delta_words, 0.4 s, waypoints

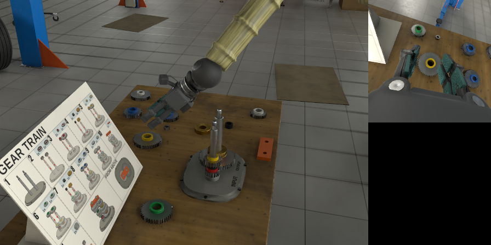R -92 580 1098, -69 70 18, 26 1 96, 54. Base. Camera 688, 0 48 88, 100 -1 0

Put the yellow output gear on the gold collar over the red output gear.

R left 27 down 28 away 29 ccw 1 B500500500
